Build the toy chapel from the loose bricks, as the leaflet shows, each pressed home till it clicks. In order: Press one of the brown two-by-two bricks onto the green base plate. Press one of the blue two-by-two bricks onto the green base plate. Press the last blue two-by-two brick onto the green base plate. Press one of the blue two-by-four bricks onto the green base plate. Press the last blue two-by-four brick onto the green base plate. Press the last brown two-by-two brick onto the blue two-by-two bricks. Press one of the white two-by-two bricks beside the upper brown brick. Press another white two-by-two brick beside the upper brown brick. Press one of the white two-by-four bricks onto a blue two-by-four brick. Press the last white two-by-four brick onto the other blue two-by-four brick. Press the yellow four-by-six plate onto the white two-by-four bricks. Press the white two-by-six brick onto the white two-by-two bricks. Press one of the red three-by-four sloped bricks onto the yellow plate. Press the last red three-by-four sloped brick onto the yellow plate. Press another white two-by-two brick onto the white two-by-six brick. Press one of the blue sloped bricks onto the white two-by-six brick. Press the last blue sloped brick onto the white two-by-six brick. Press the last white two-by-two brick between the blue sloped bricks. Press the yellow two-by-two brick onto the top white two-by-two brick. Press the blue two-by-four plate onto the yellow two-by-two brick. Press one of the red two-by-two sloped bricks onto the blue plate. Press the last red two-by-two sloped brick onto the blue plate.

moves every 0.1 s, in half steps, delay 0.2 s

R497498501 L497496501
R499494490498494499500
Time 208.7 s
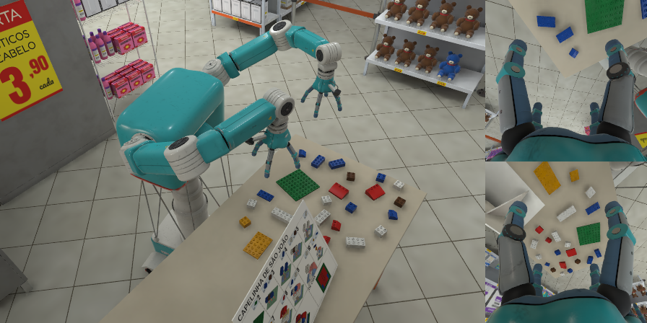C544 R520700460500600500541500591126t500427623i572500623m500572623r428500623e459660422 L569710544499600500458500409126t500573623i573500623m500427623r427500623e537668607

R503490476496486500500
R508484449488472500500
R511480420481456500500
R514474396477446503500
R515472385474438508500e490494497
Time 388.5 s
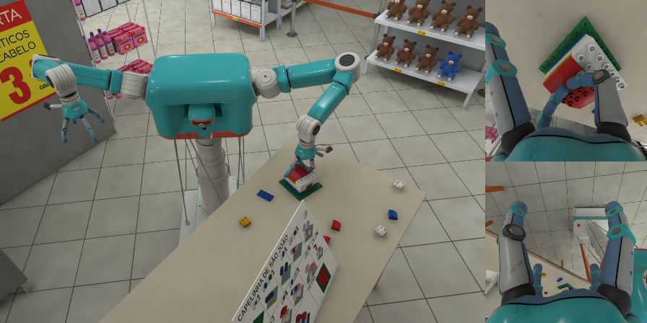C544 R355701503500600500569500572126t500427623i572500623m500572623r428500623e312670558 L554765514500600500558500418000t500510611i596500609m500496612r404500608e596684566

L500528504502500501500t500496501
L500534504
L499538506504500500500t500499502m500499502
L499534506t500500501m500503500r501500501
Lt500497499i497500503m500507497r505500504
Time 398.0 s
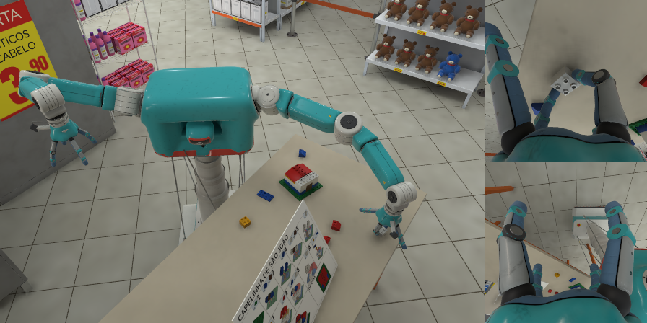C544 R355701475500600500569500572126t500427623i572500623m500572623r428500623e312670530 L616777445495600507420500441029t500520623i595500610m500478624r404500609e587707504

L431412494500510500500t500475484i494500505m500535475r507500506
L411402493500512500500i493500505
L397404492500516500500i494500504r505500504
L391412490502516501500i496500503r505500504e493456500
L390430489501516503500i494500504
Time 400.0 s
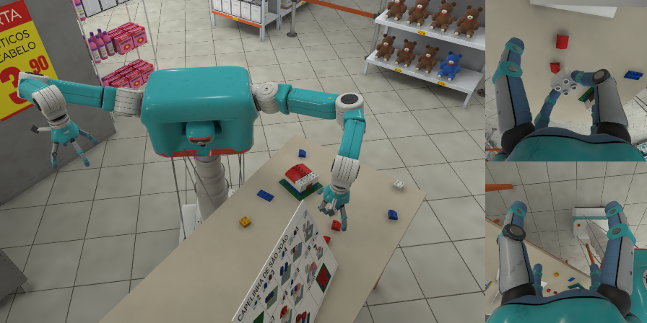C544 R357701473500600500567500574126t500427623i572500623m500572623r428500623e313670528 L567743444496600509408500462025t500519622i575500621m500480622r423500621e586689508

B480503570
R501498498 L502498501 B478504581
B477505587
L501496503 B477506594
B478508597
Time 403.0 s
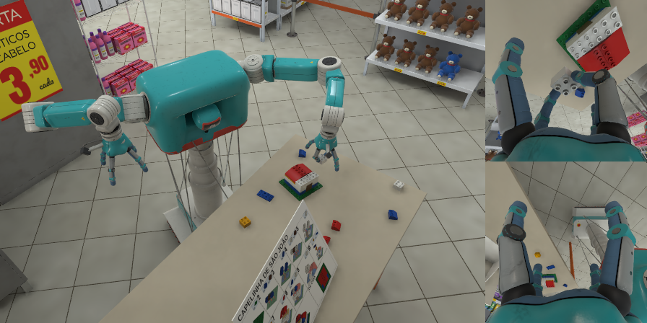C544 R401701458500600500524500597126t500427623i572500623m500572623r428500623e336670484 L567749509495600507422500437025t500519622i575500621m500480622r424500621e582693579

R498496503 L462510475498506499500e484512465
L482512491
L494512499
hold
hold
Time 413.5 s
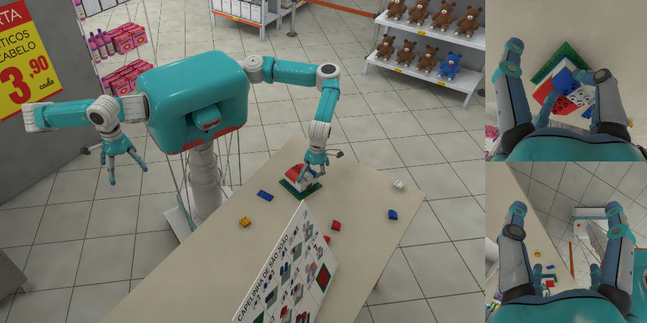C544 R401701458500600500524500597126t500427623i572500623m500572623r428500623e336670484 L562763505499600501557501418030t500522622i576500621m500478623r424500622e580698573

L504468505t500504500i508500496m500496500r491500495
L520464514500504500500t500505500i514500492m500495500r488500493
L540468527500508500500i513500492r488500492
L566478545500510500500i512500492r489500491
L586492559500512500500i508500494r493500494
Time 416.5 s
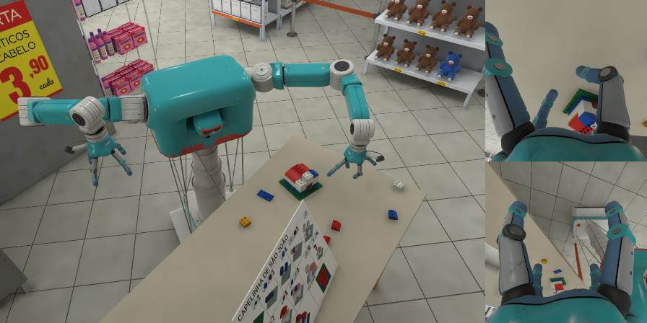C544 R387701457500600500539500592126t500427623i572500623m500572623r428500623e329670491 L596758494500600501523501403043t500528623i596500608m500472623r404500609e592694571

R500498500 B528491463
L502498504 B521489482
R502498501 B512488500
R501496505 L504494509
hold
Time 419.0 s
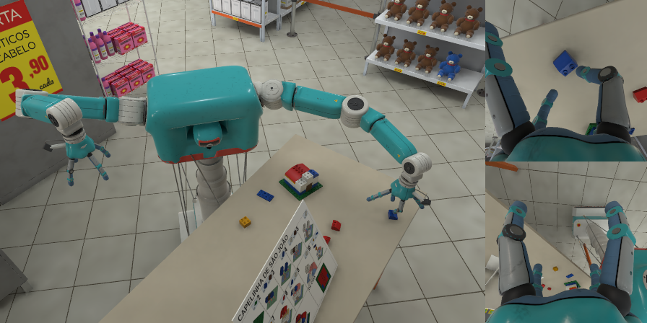C544 R374701455500600500555500583126t500427623i572500623m500572623r428500623e322670502 L632769466491600501485500401043t500528623i596500608m500472623r404500609e597704524

hold
hold
L500496500500502500500
L501496498
hold
hold
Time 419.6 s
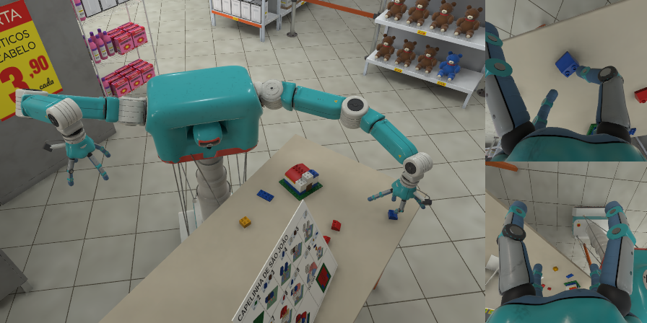C544 R374701455500600500555500583126t500427623i572500623m500572623r428500623e322670502 L632769465491600501484500401043t500528623i596500608m500472623r404500609e596704524

hold
L499508495
L498520487500502500500
L499530490
L502530497500502500500
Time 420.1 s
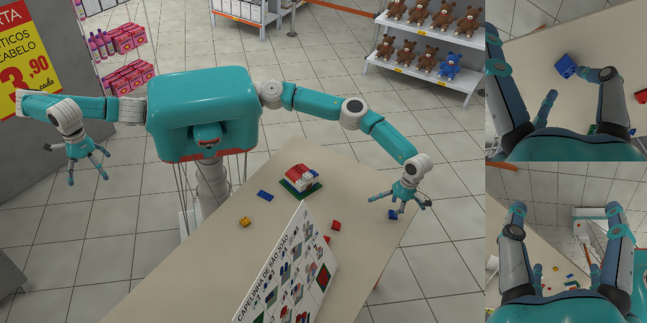C544 R374701455500600500555500583126t500427623i572500623m500572623r428500623e322670502 L632771464491600501484500401043t500528623i596500608m500472623r404500609e596705522

L502524501
L499516502t500497500m500503500
L499510502m500504500
Lt500496500
L500502500t500496500m500504500
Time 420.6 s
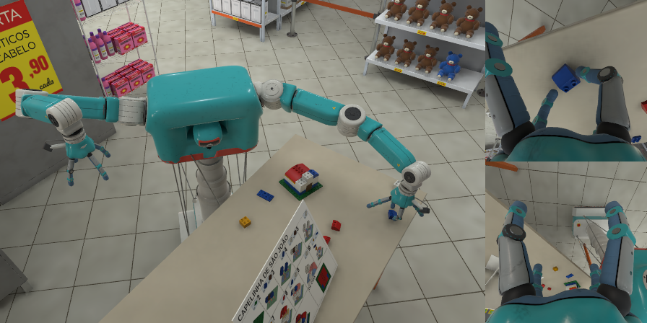C544 R374701455500600500555500583126t500427623i572500623m500572623r428500623e322670502 L633777463491600502483500402040t500527623i596500608m500473623r404500609e593710518

Lm500504500
Lt500496500m500504500
L499492502m500504500
L498478503498502499500t500496500m500504500
L492458505498506499500t500496498m500508497
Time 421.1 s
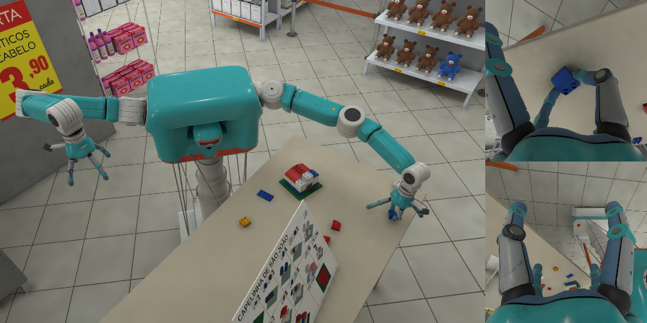C544 R374701455500600500555500583126t500427623i572500623m500572623r428500623e322670502 L633778463491600502483500402030t500521623i596500608m500478623r404500609e593711518

L477428512500522500500t500486493i497500503m500522488r504500503
L456402518500538500500t500477486i495500504m500534477r505500504
L438394526500556500500t500475484i495500504m500535474r505500504
L423406531500568500500t500475484i495500504m500534475r505500504
L418438532502574501500i495500504m500534476r505500504
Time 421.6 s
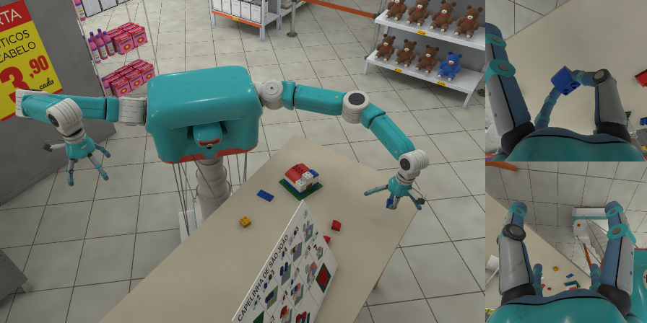C544 R374701455500600500555500583126t500427623i572500623m500572623r428500623e322670502 L626762466492600502463499407025t500520622i593500611m500481622r407500611e598701527

L418468532502574501500i495500504r506500504
L418490532502574501500i494500504r506500504e504476535
L418496532500574500500i494500504r506500504
L415498533500576500500i494500504r506500503
L417498534502574501500i494500503r506500503
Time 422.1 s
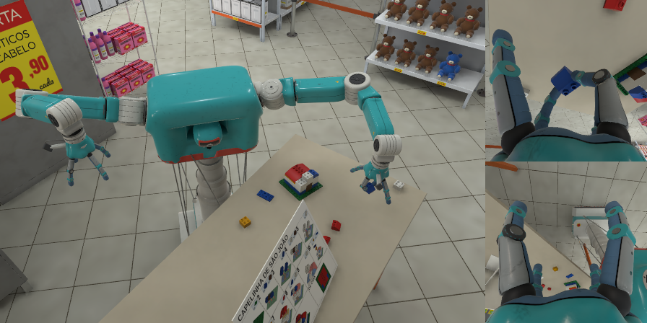C544 R374701455500600500555500583126t500427623i572500623m500572623r428500623e322670502 L604751474496600507413500451025t500519622i586500617m500481622r415500617e600690541

L418498532502574501500
L418498532502572501500i498500501r505500502
L418498532500574500500i497500501r504500502
L418498532500574500500
L420498531500570500500
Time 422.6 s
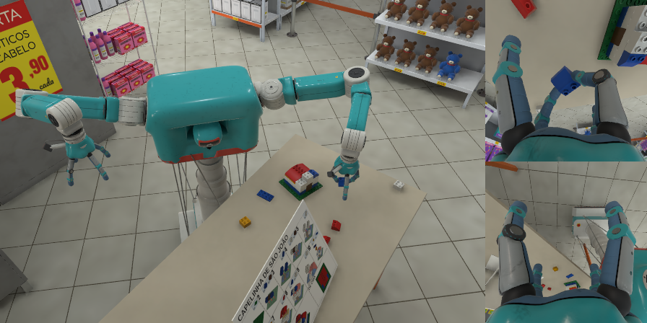C544 R374701455500600500555500583126t500427623i572500623m500572623r428500623e322670502 L584751481501600509401500511025t500519622i579500620m500481622r422500620e601687547

L427498528502564501500i498500501
L445498521502548501500
L464498513500530500500
L484498507500514500500
hold
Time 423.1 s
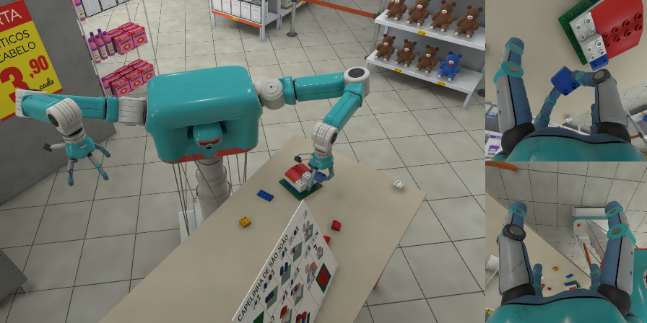C544 R374701455500600500555500583126t500427623i572500623m500572623r428500623e322670502 L564751489506600506426500567025t500519622i576500622m500481622r425500622e601687546

L499498502
hold
B499500499
B490500490
B475501474
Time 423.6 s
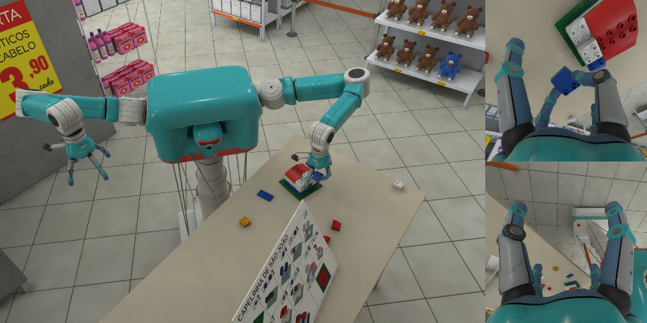C544 R374701455500600500555500583126t500427623i572500623m500572623r428500623e322670502 L563751490506600506429500570025t500519622i575500622m500481622r425500622e601687545

L499494506 B462501457
R496494514 B455500449
R499498502 B455500445
B464499448
B479498461
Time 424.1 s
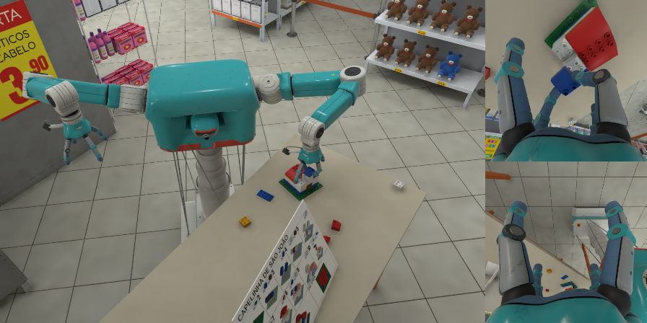C544 R363701481500600500563500578126t500427623i572500623m500572623r428500623e317670527 L554750497507600505435500576025t500519622i575500622m500481622r425500622e598687548

hold
hold
R502498497 L502498501
hold
hold
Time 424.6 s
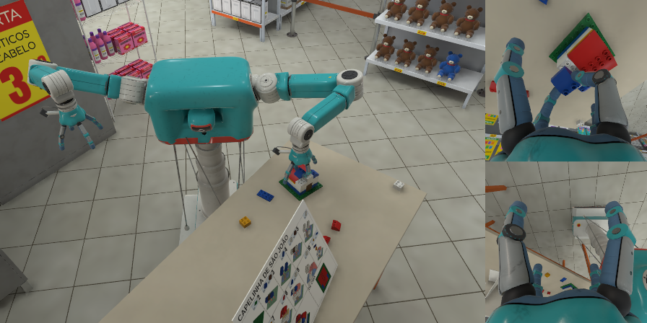C544 R355701495500600500569500572126t500427623i572500623m500572623r428500623e312670550 L547751495507600505442500582025t500519622i575500622m500481622r425500622e594687543

hold
hold
hold
L501498503 B500500500
L507506504
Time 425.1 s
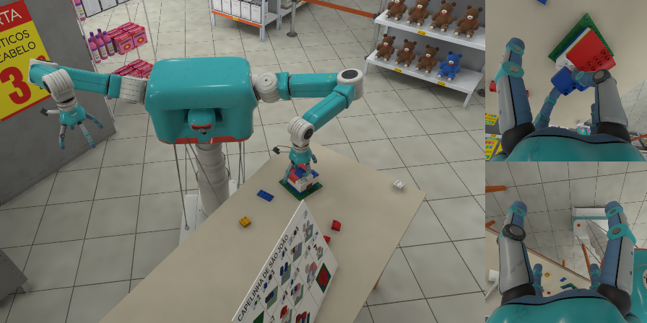C544 R355701495500600500569500572126t500427623i572500623m500572623r428500623e312670550 L547751495507600505442500582025t500519622i575500622m500481622r425500622e594687543

L511514504
L510516503
L503514502
hold
hold
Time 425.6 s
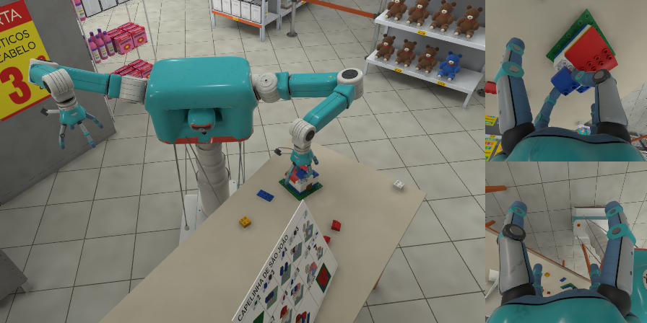C544 R355701495500600500569500572126t500427623i572500623m500572623r428500623e312670550 L549754496507600505442500582025t500519622i575500622m500481622r425500622e595688544

hold
hold
hold
L501498503
hold
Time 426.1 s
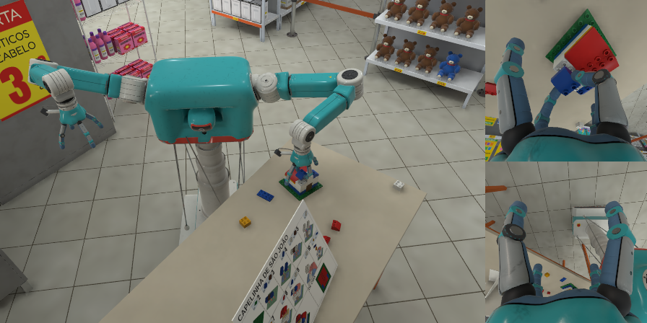C544 R355701495500600500569500572126t500427623i572500623m500572623r428500623e312670550 L549754496507600505442500582025t500519622i575500622m500481622r425500622e595688544

hold
hold
L503506499502500501500
L503514499
L503516499502502501500
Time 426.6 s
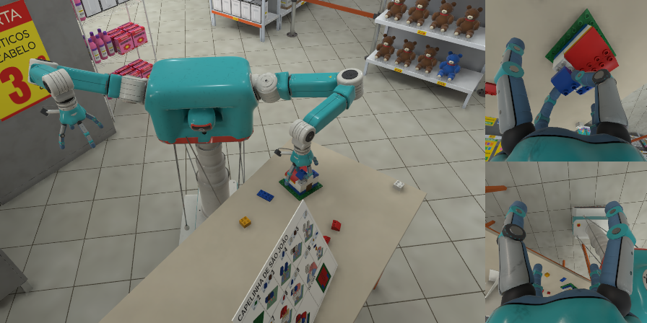C544 R355701495500600500569500572126t500427623i572500623m500572623r428500623e312670550 L549754496507600505442500582025t500519622i575500622m500481622r425500622e595688545

L500518500
L501520503
L502520504
L502512504
hold
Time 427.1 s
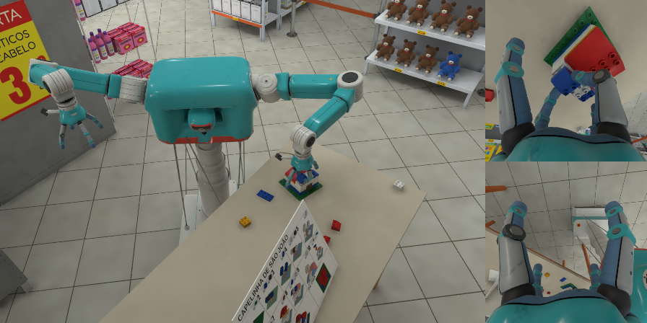C544 R355701495500600500569500572126t500427623i572500623m500572623r428500623e312670550 L549760496507600506443499582025t500519622i575500622m500481622r425500622e595690544

L499500502
L499500502
L499504502
L501506503
L500510504
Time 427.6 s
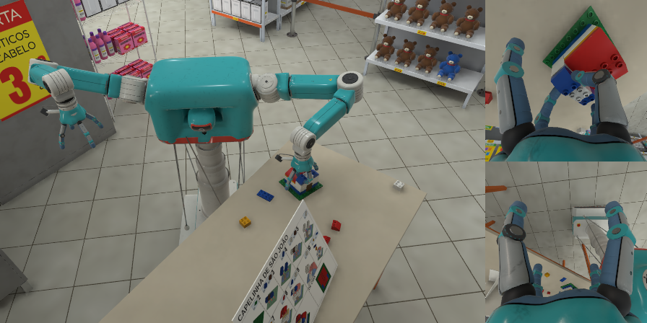C544 R355701495500600500569500572126t500427623i572500623m500572623r428500623e312670550 L549761496507600506443499582025t500519622i575500622m500481622r425500622e595691544

L500516504503500499500
L500518504
L501516505
L501518505
hold
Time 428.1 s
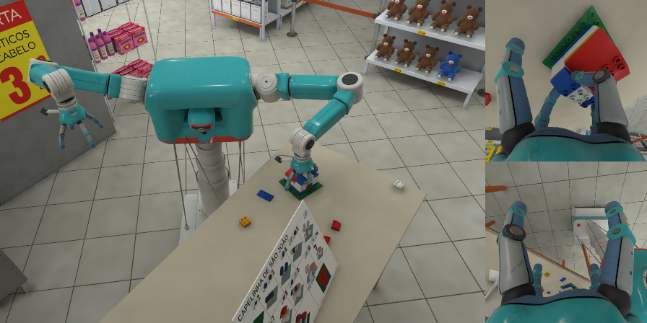C544 R355701496500600500569500572126t500427623i572500623m500572623r428500623e312670550 L549763497507600506443499582024t500518621i575500622m500480622r425500622e595691543

hold
L501508503502500501500t500482491m500528484
L501502503500500500500t500494497m500511496
L501498503t500501500m500500501
L501496503t500502500m500499500
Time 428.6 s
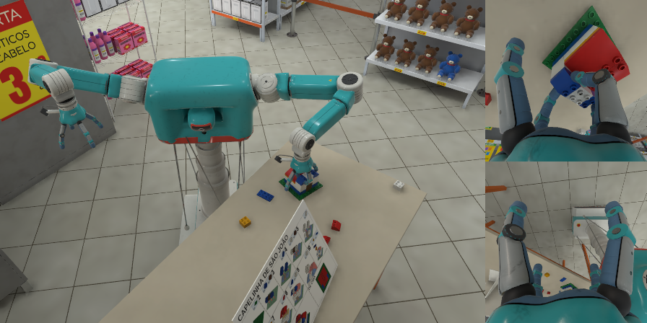C544 R355701496500600500569500572126t500427623i572500623m500572623r428500623e312670550 L549763497507600506443499582025t500518621i575500622m500480622r425500622e595691543

L501496503m500499500
L501492503
L502480501
L506466501500496500500t500503500m500498499
L525448501499486502500m500497499
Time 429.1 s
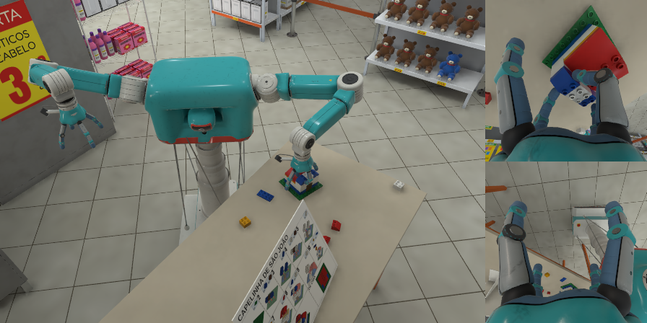C544 R355701495500600500569500572126t500427623i572500623m500572623r428500623e312670550 L549762497507600506443499582030t500521621i575500622m500477623r425500622e595691544

L550442502499474502500t500504500i509500496m500496500r491500496
L581458505499460502500t500504501i513500493m500496501r488500494
L607480504497448501500t500504501i515500490r486500491
L621494505496440502500t500503501i511500492m500498501r489500492
L622496506496440502500t500502501i508500493r491500493
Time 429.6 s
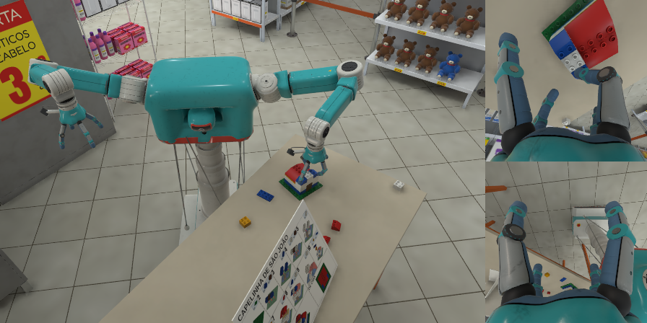C544 R355701496500600500569500572126t500427623i572500623m500572623r428500623e312670550 L563751497505600507425499567039t500526622i584500618m500473622r416500618e596685553

L622496506497440501500i506500495r493500495
L622498503497440501500m500499500
L623500504497438501500r498500498
L622498506496438500500
L621498505497440498500r498500498
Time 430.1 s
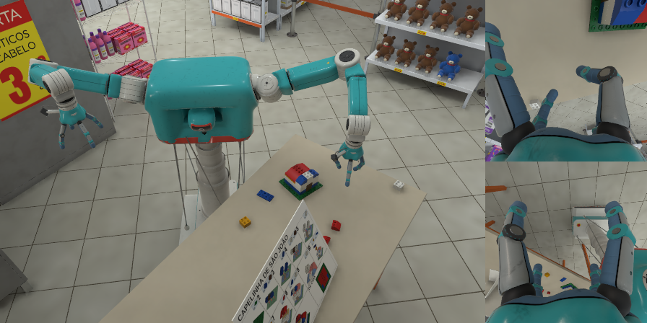C544 R355701496500600500569500572126t500427623i572500623m500572623r428500623e312670550 L595751498500600505401499516043t500528623i595500609m500472623r405500610e596680566

L621502505497440498500r497500497
L622518503497438498500
L621536505497438498500
L614562505498442496500
L601576503498450496500e502558436
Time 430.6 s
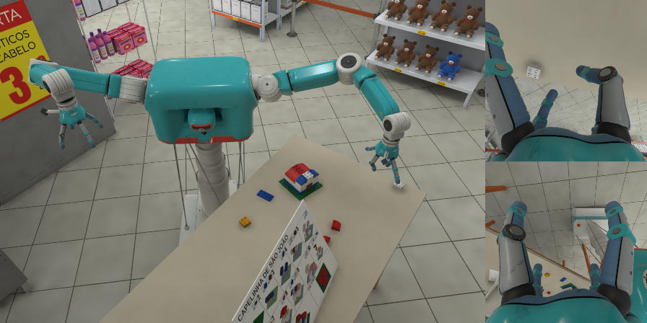C544 R355701496500600500569500572126t500427623i572500623m500572623r428500623e312670550 L628754500498600502409499460043t500528623i596500609m500471623r406500610e597683563

L575566503499462497500
L547540500499478497500
L521520503499490497500
L507504500498496499500
hold
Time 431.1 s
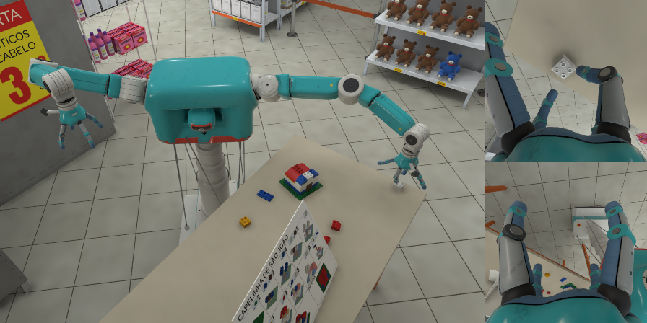C544 R355701495500600500569500572126t500427623i572500623m500572623r428500623e312670550 L648769501499600501428500430043t500528623i596500609m500471623r406500610e597697549

hold
L499508497500504500500
L500518496
L500528496500504500500
L501530498
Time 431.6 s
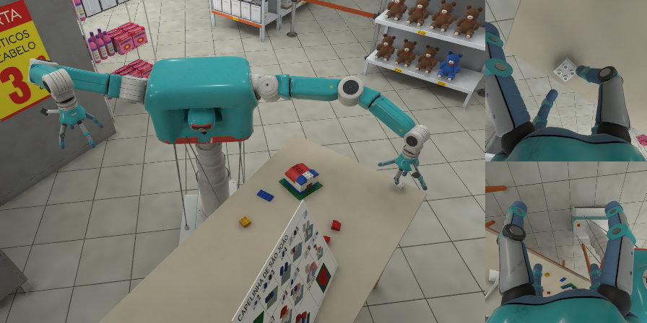C544 R355701496500600500569500572126t500427623i572500623m500572623r428500623e312670550 L649771500500600500428500431043t500528623i596500609m500471623r406500610e597698548

L500526500
L502518501t500496500m500504500r498500498
L502510501t500495500m500505500
L499504502t500495500
L499500502t500495500m500505500
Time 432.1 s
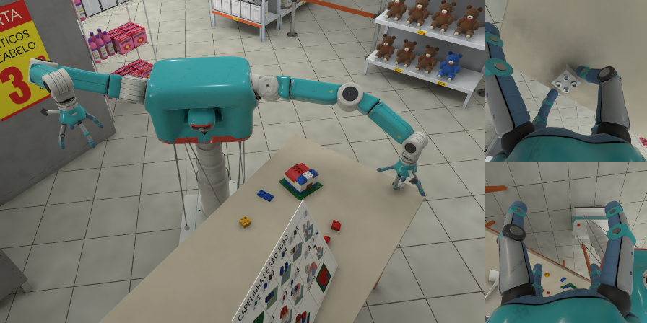C544 R355701496500600500569500572126t500427623i572500623m500572623r428500623e312670550 L649777500500600500427500431042t500528623i596500609m500472623r406500610e597703545

Lt500495500m500505500
Lt500495500m500505500
L499496502t500499500m500502500
L497486501t500490495i499500501m500515493r499500499
L495472501t500480489i496500503m500528483r501500501
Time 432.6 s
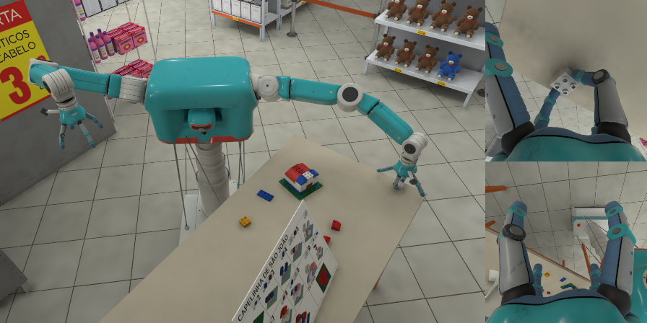C544 R355701495500600500569500572126t500427623i572500623m500572623r428500623e312670550 L649778500500600500427500431029t500520624i596500609m500478624r406500611e597703545

L476446502t500474482i495500504m500536473r504500503
L452422502500502500500t500475484i495500504m500535475r505500504
L425406504500504500500t500475484i495500504m500535475r505500504
L404404505500504500500i495500504r506500504
L390418504500504500500i494500504r504500503
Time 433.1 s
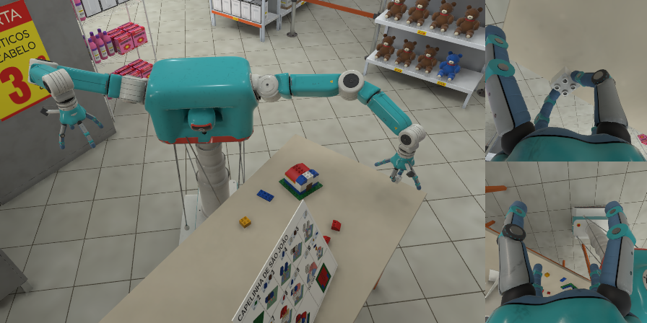C544 R355701496500600500569500572126t500427623i572500623m500572623r428500623e312670550 L641766500500600500426500432025t500518622i591500613m500480622r410500614e598694552

L384438502499506502500i494500504
L383466504499506502500i494500503r502500501
L383484504502506501500i494500503r501500500
L383496504502506501500i494500503
L384498502i495500503r503500501
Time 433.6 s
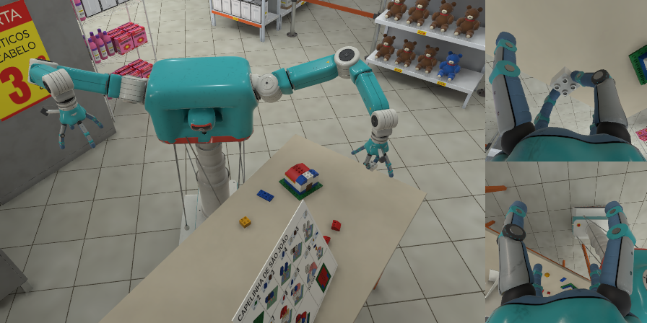C544 R355701496500600500569500572126t500427623i572500623m500572623r428500623e312670550 L612749500501600500423500436025t500518622i582500618m500480622r416500618e596679568

L384498502499504502500i496500502r505500503
L386498503499506502500
L386498503499506502500i498500501r505500503
L387498502502506501500
L393498503502504501500r501500500
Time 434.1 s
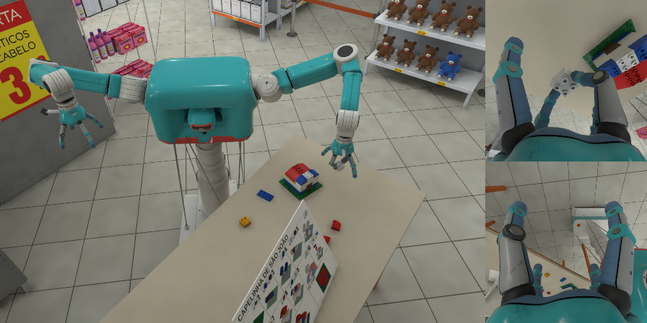C544 R355701496500600500569500572126t500427623i572500623m500572623r428500623e312670550 L581749501501600500420500439025t500518622i576500621m500480622r420500620e595677570

L406500501499504502500
L433502502r501500500
L457504502
L480508502
L495510501
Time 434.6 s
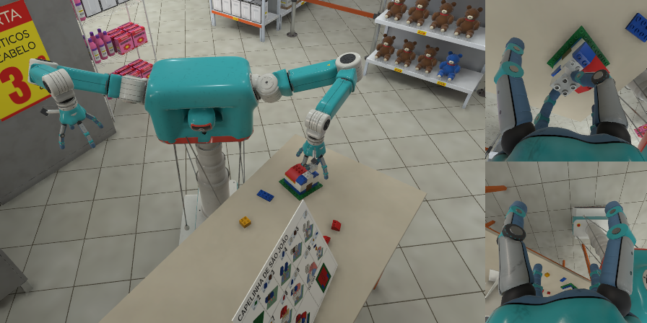C544 R355701496500600500569500572126t500427623i572500623m500572623r428500623e312670550 L557750501500600500418500442025t500518622i576500622m500480622r423500621e596681561

L500508500
L500502500
L502498501500502500500
hold
L501498503500500500500
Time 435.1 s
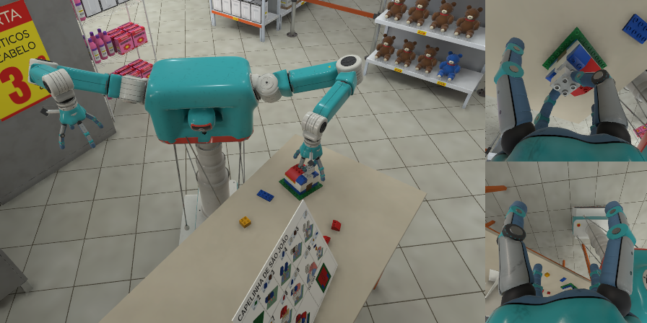C544 R355701495500600500569500572126t500427623i572500623m500572623r428500623e312670550 L556752501500600500418500442025t500518622i576500622m500480622r423500621e596682559

L499500502
L497506501
L496514500
L497518501
L499516502
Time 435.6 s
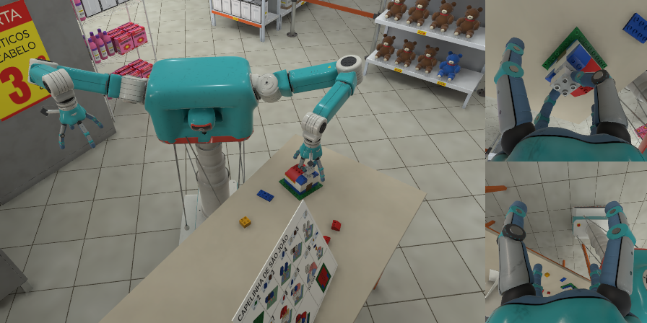C544 R355701496500600500569500572126t500427623i572500623m500572623r428500623e312670550 L556753501500600500418500443025t500518622i576500622m500480622r423500621e596683559

L500510500
L500506500
L502502501
L502500504
L500500504
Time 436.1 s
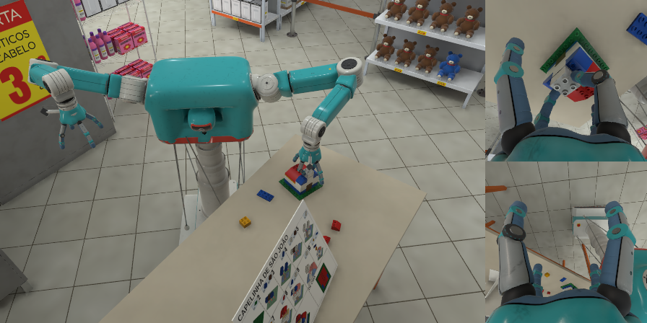C544 R355701495500600500569500572126t500427623i572500623m500572623r428500623e312670550 L555757501500600500418500443025t500518622i576500622m500480622r423500621e597684558

L498500503
L499502502
L499506502
L499510502
L501516503503500499500
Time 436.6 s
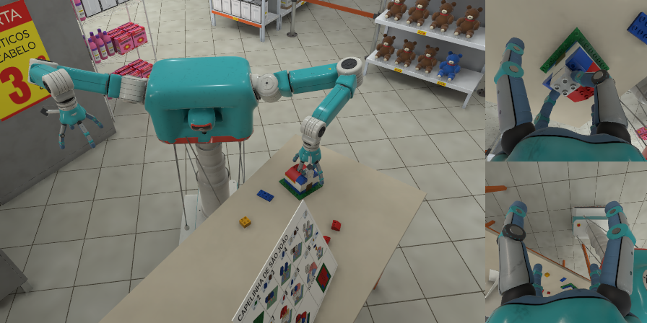C544 R355701496500600500569500572126t500427623i572500623m500572623r428500623e312670550 L555757501500600500418500443025t500518622i576500622m500480622r423500621e597684558

L501518503
L501516503
L500516504
hold
hold
